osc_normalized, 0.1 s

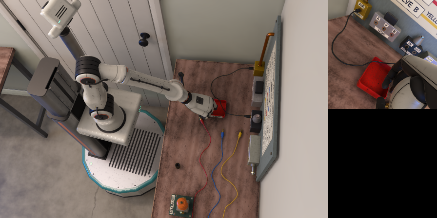R 532 162 35, -3 0 -100, 99 13 -3, 12, tips 24 43 155, 25 90 156, 9 62 105, -14 57 94, -31 55 84. Base. Camera 727 -517 1739, -21 34 -92, 95 29 -11

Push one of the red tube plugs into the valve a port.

[0.004, -0.031, 0.014, -0.018, 0.053, 0.048, 0.83, 0.000, 0.000, 0.000, 0.000, 0.000, 0.000, 0.000, 0.000, 0.000, 0.000, 0.000, 0.000, 0.000, 0.000, 0.000, 0.000, 0.000, 0.000]
